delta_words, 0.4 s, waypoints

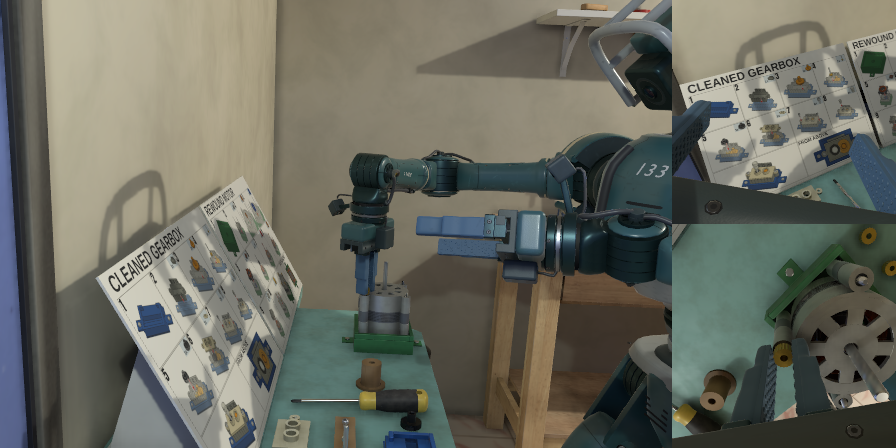R 68 330 1084, 0 100 0, 56 0 83, 14. L 128 155 716, -93 7 37, 37 38 85, 110. Base. Camera 453, 1 20 98, 100 -4 0

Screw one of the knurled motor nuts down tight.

R right 0 cw 52 close 7
